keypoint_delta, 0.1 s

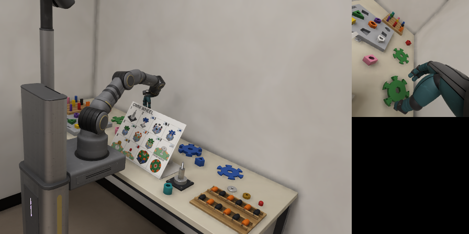R -106 587 1774, 0 100 0, -42 0 91, 60, tips 12 3 104, 17 75 105, 3 75 105. Base. Camera 1597, 4 33 94, 99 -13 0

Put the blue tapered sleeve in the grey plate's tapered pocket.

R500500500502500496498500504t500500500i500500500m500501500 B501446500
